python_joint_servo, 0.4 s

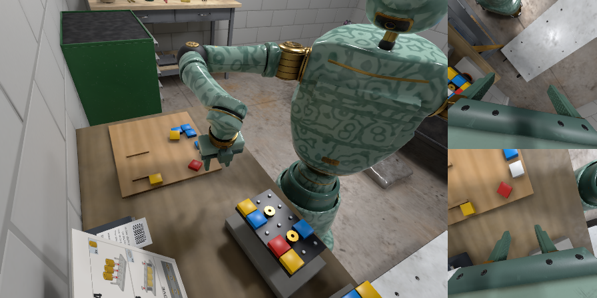R joints 104 60 -94 110 139 -127 53, 437 -325 138, -18 -14 -97, -67 74 2, 50. L joints 104 58 -71 94 -145 145 159, 506 355 257, 0 0 -100, 0 100 0, 110. Torso joints 262. Base. Camera 882 -148 625, -70 -25 -67, -40 91 7
right.servo_j([1.814, 1.051, -1.636, 1.927, 2.427, -2.215, 0.925])
right.gripper.move(0.050)
left.servo_j([1.808, 1.017, -1.233, 1.646, -2.528, 2.537, 2.773])
left.gripper.move(0.110)
torso.move(0.262)
base.move(0.000, 0.000, 0.000)

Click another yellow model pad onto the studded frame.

right.servo_j([1.813, 1.300, -1.695, 1.987, 2.444, -2.305, 0.890])
left.servo_j([1.808, 1.017, -1.234, 1.647, -2.529, 2.537, 2.773])
